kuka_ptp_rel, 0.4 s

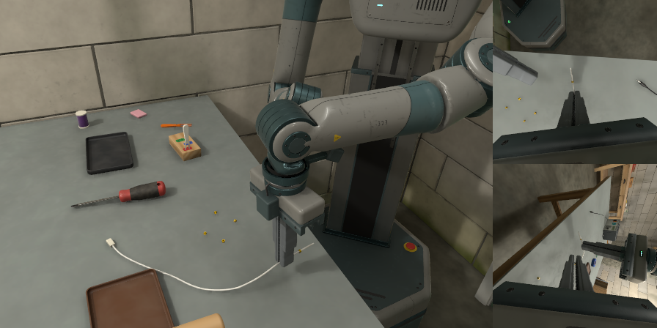R joints -8 9 -17 129 -9 -60 109, 557 -167 64, 87 8 -49, 50 -1 87, 5. L joints 67 -14 -72 43 59 -92 17, 660 -138 47, -5 4 -100, 60 80 0, 3. Torso joints 772. Camera 1155 -46 583, -78 -26 -56, -32 95 1

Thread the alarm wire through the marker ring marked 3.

R: PTP_REL {A1 4.12, A2 4.01, A3 -8.88, A4 -0.62, A5 -3.13, A6 -2.33, A7 -10.29}
R: GRIP(5.5)
L: PTP_REL {A1 -0.05, A2 -0.02, A3 -0.03, A4 -0.06, A5 -0.03, A6 0.07, A7 -0.02}
L: GRIP(5.3)
SET_torso({t1 0.8})
